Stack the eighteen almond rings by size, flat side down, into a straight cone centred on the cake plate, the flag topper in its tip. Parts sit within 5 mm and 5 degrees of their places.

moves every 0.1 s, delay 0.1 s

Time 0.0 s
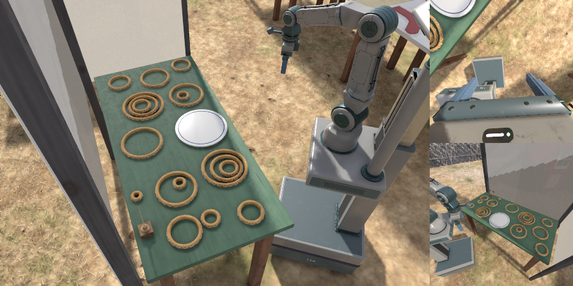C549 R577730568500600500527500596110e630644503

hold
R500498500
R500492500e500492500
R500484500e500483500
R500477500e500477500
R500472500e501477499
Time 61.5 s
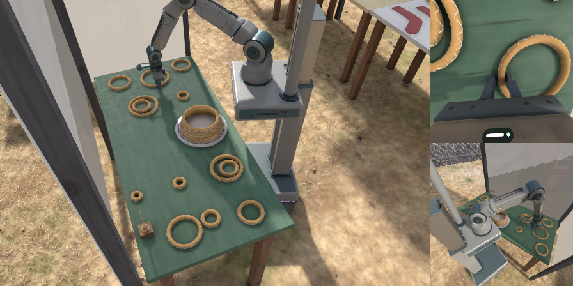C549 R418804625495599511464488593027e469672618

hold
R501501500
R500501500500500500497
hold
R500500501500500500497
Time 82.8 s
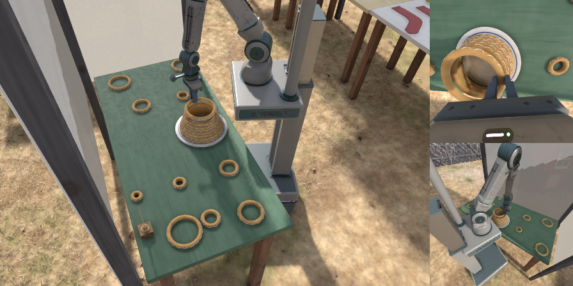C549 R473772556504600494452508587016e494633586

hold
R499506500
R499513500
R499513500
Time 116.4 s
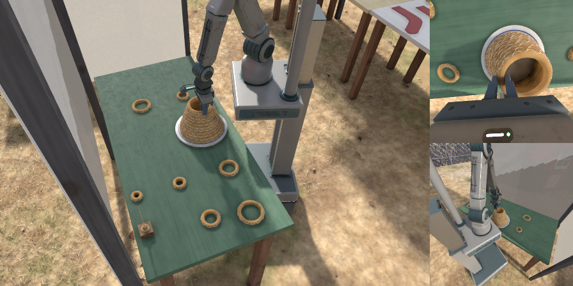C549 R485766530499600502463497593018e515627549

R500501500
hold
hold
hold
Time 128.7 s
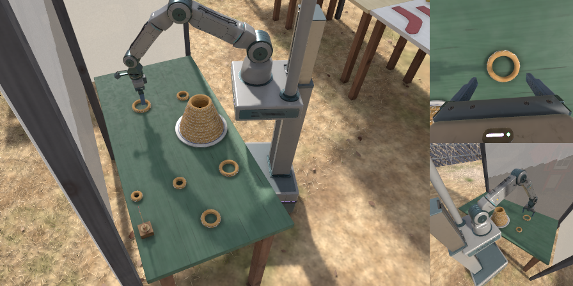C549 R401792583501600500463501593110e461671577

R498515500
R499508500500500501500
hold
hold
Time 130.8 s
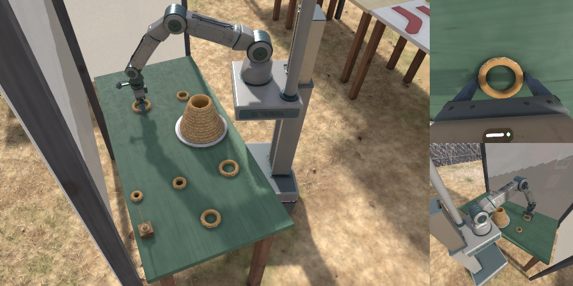C549 R400804583500600500463500593101e457679578

R500500500500500500497
hold
R500500500500500500497
hold
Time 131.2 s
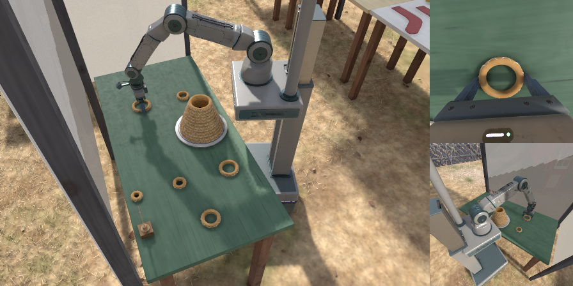C549 R400805583500600500463500593097e457679578

hold
hold
R500489500
R501476499e507482495
R507462496
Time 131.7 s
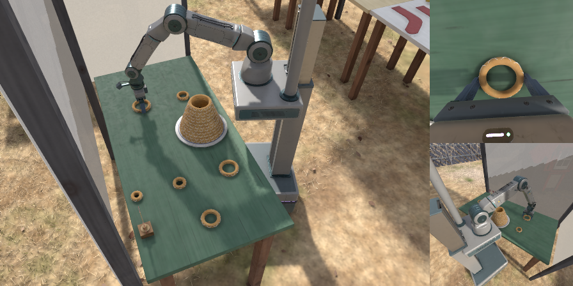C549 R401802583500600500463500593097e458675577

R515456492
R523453489
R529453486
R535456482
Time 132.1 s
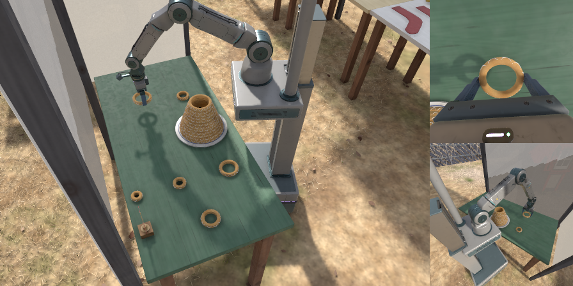C549 R407784580499600500463500593097e468658574

R539459480
R543463479
R544466478
R546469477
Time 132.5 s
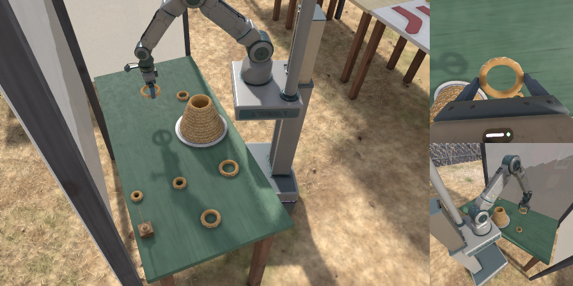C549 R423768572499600500463500593097e483641569

R547472476
R549475475
R550477474500500499500
R551480474
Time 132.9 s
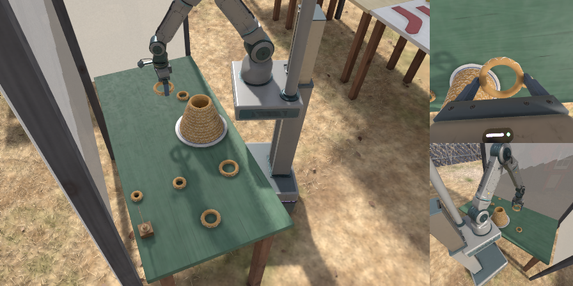C549 R442757562499600500463500593097e501629566

R551483474
R552487474
R552491474
R549498475
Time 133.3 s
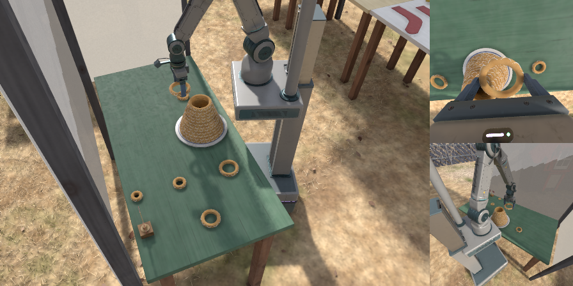C549 R463751551499600500463500593097e517622565

R543504478
R532510483
R521512489
R511511494
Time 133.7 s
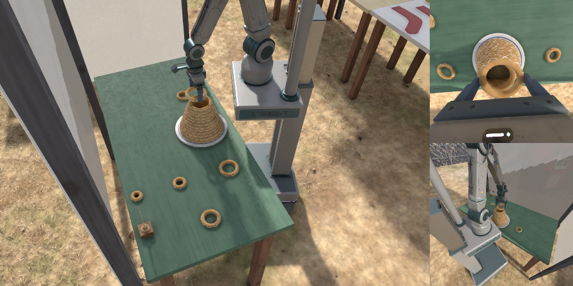C549 R479753543500600500463500593097e522621564

R505507498
hold
hold
hold
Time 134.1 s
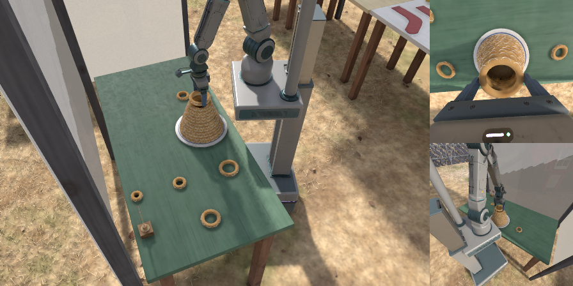C549 R481755542500600500463500593097e521621563

R500506499
R500512499
R500513500
R500508500
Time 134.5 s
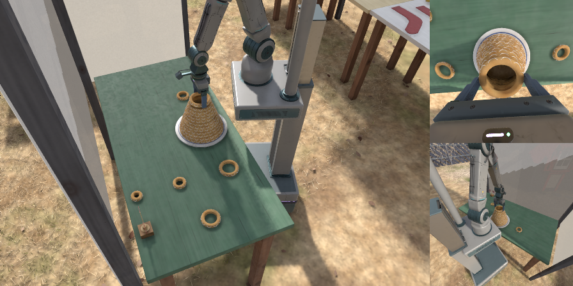C549 R481759542500600500463500593097e518622561

R500503501
R500501500501500500511
hold
hold
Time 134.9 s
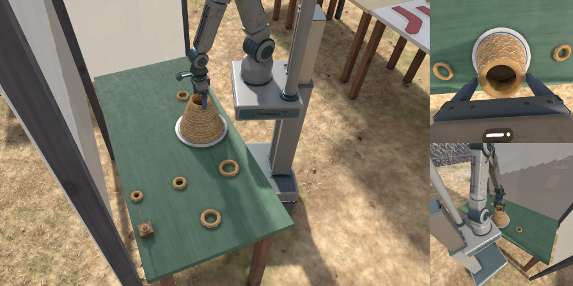C549 R481760542500600501463499593108e517623560

hold
R501490499
R504480494500500500495
R510475481
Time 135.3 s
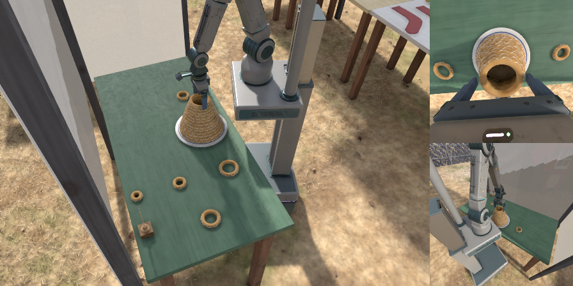C549 R482756541500600501463499593103e521621561

R517477468
R522483456
R525490451499500499500
R527499449
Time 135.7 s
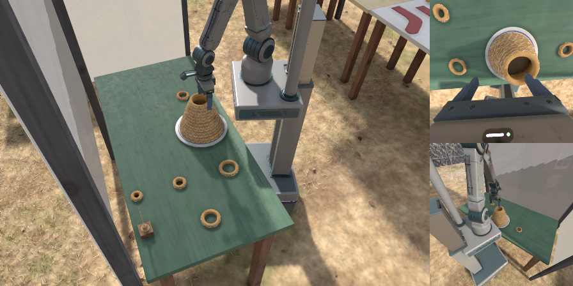C549 R490749525500600501463499593103e528620561

R526507448
R526516449
R525523452
R524530456
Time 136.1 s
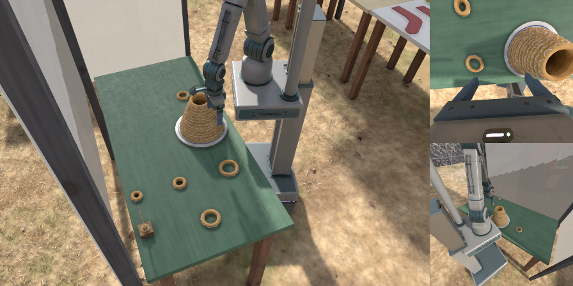C549 R500754505500600501463499593103e526624548

R522534458
R520540462
R517544465
R515548470
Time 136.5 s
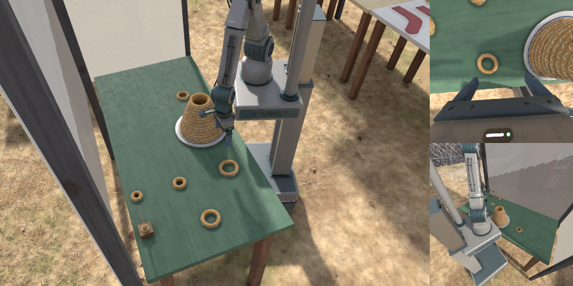C549 R508770489500600501463499593103e523634528

R513549475
R510549482
R506545487498500500500
R503537492
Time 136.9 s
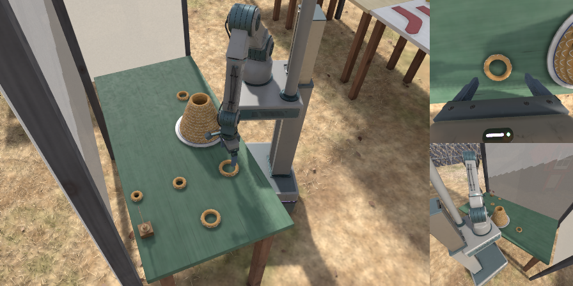C549 R512790481500600500463500593103e522649511

R502527496
R502516499
R501508499
hold
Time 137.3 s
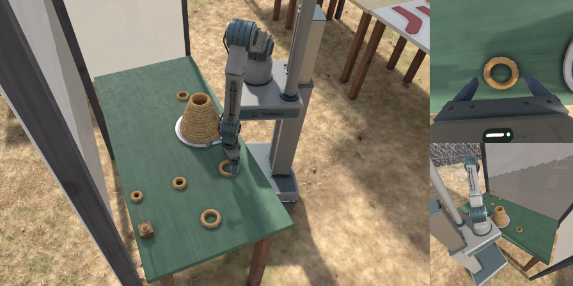C549 R513798479500600499463501593103e521655506

hold
hold
R500505500501500501500
R499510499
R500513499
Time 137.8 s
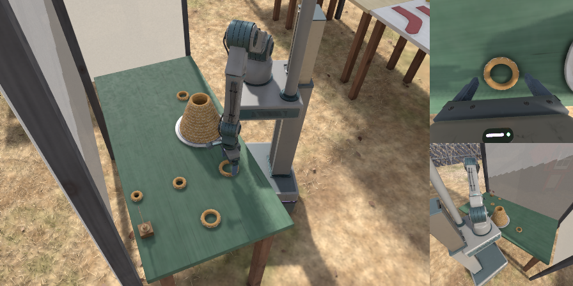C549 R513799479500600500463500593103e522657504

R499513500
R500510501
R500507500
R500503500
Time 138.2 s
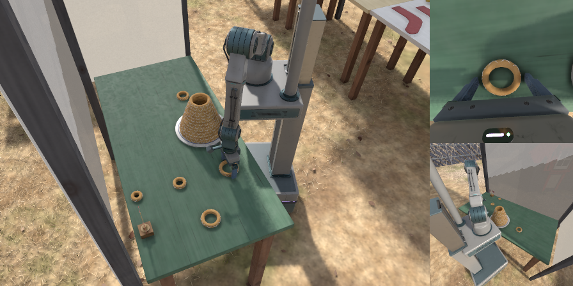C549 R513804479500600500463500593103e521661502

R500501500
hold
R500500500500500500497
hold
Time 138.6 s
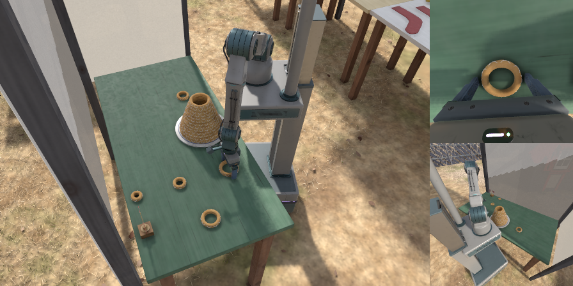C549 R513804479500600500463500593100e521661502

R500500500500500500497
hold
R500500501500500500497
hold
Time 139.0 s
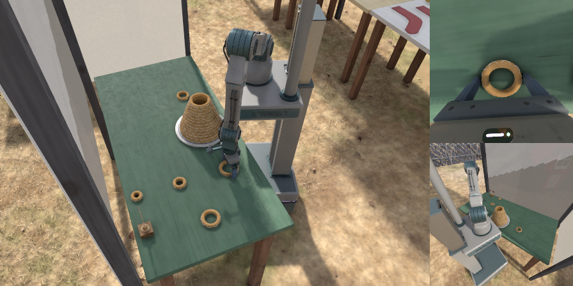C549 R513805479500600500463500593094e521661502

R500499500500500500497
hold
R500500500500500500497
hold
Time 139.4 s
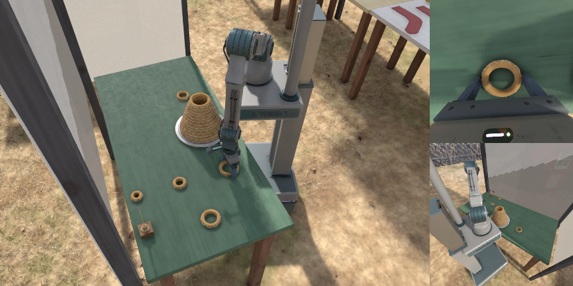C549 R513804479500600500463499593089e521661502

R500500500500500500497
hold
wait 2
R500488501
R500475501
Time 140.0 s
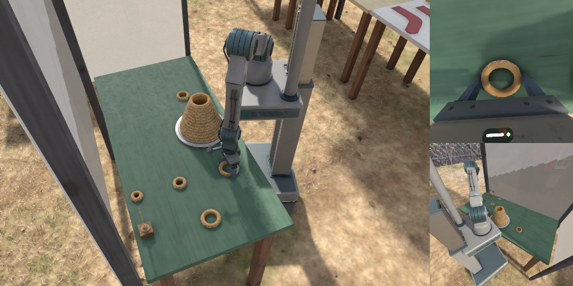C549 R513804479500600500463499593088e521660503

R499461503
R497454506
R494448511
R491445518
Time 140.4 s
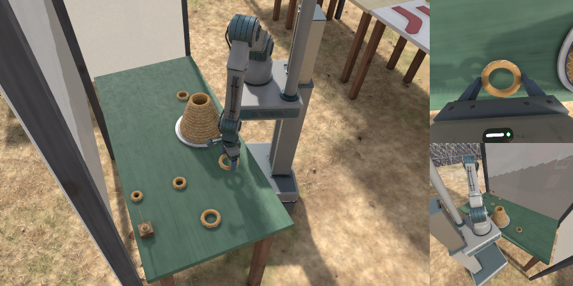C549 R512788481499600500463500593088e523646514

R487447525500500499500
R484451531
R481456536
R480459539
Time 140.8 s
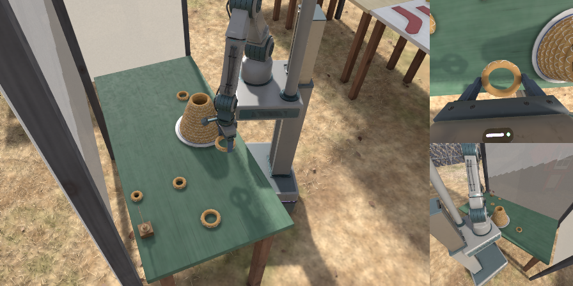C549 R507767491500600500463500593088e524630534

R478464543
R476469546
R475474549501500499500
R474477550
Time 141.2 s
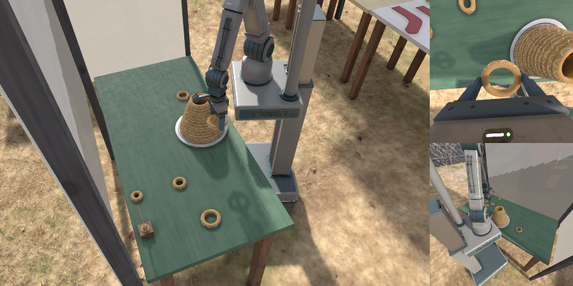C549 R498753509501600500463501593088e527622553

R473483551
R473488552
R475496549
R477503544
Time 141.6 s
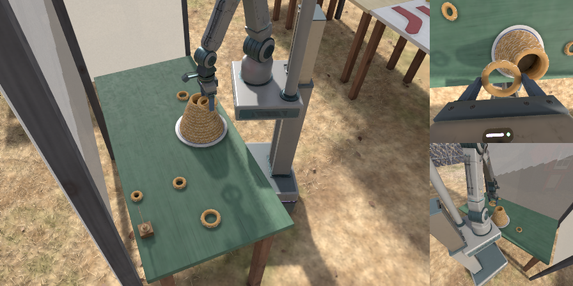C549 R487747530502600500463501593088e529619565

R483510532
R488513521
R494511511
R498507505
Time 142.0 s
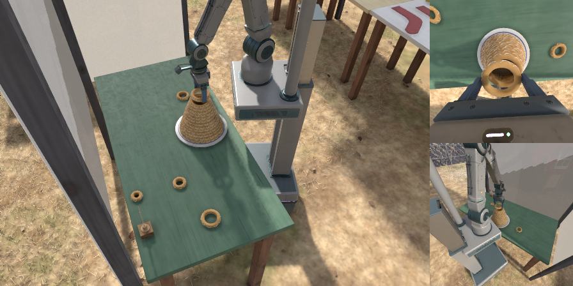C549 R481751542502600500463501593088e524620565

hold
hold
hold
R499506500
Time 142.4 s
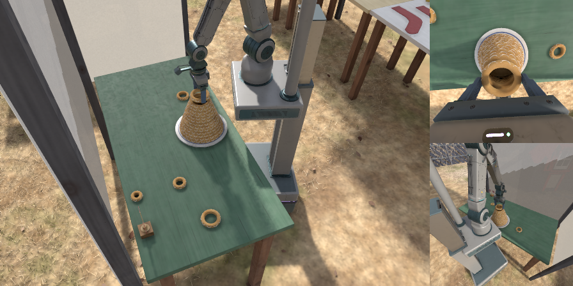C549 R481752542502600500463500593088e524620565

R499512500500500501500
R499513500
R500508499
R500503500
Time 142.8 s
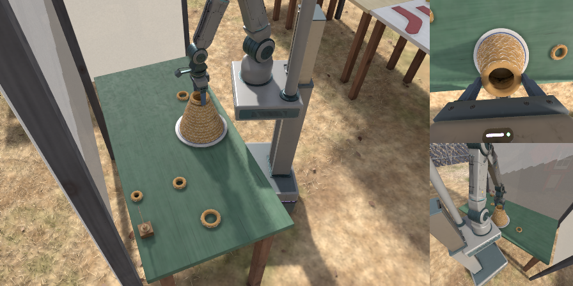C549 R481756542501600501463500593088e520621562

R500501500500500500510
hold
hold
hold
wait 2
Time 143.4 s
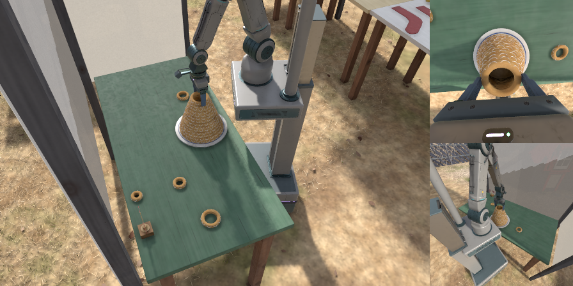C549 R481756542501600500463500593093e520622562

hold
hold
R501489499
R501479494500500500495
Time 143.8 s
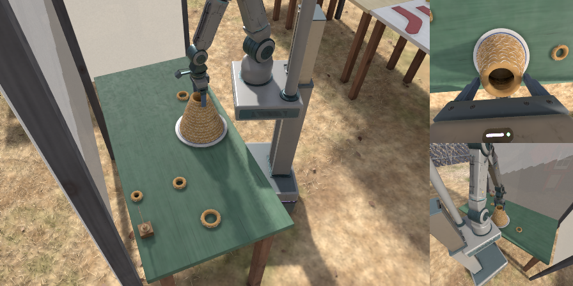C549 R481755542501600501463500593098e521621563

R502474480
R504478464
R505485450
R506491444
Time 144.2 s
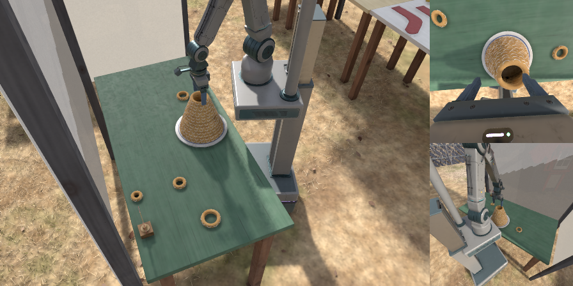C549 R482746529500600501463500593093e527620563

R506497441e495507473
R506501440
R507506441
R506508442
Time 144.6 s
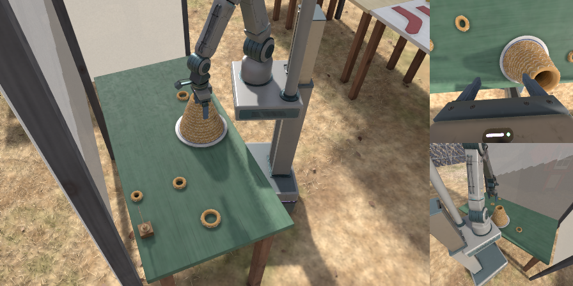C549 R484746505501600501463499593093e524624550

R506510442
R506512442
R507514443
R506516443
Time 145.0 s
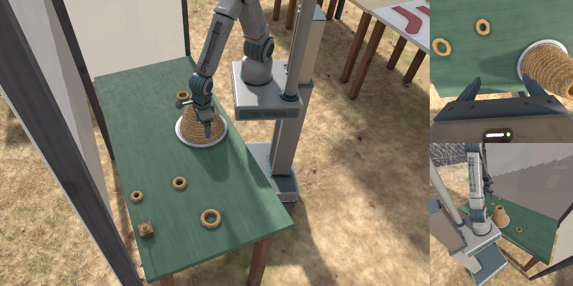C549 R487751482501600501463499593093e520631535

R506518444
R506520445
R506521445
R505523446
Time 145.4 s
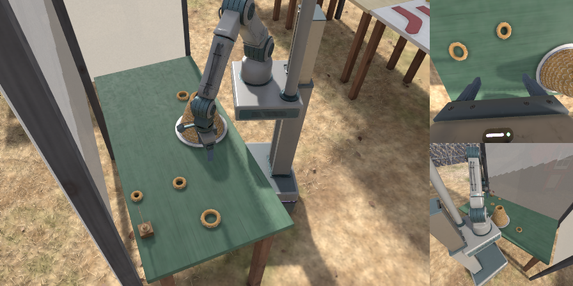C549 R489759459501600501463499593093e517643519

R505526447
R505528449
R505531451
R504533452
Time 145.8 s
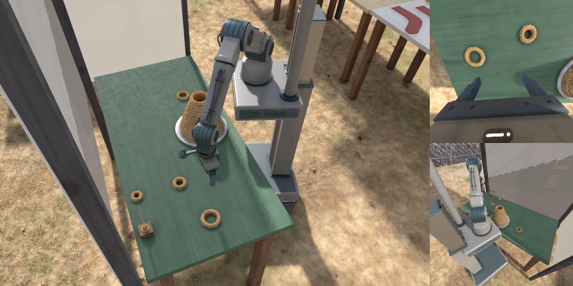C549 R491770438500600501463499593093e517660504

R503538455
R503540459
R503542467
R502540474498500501500
